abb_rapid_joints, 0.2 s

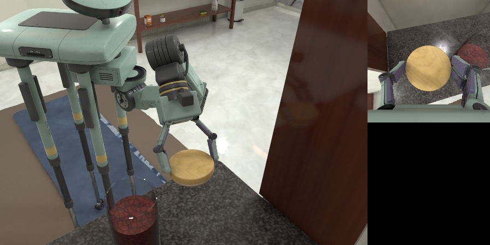R joints 30 108 45 67 118 102 -29, 559 -577 1236, 34 -59 -73, -87 -50 0, 98. Torso joints 599. Camera 623 -1044 1695, -13 79 -60, 99 17 1
MoveAbsJ [29.8,107.6,45.2,67.2,117.9,102.2,-29.5], vmax, fine, tool0;
g_MoveTo 98.5;
Set_torso [599.4];

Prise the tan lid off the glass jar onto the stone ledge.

MoveAbsJ [25.9,102.6,47.6,75.1,116.6,102.0,-33.6], vmax, fine, tool0;
g_MoveTo 85.0;
Set_torso [601.5];
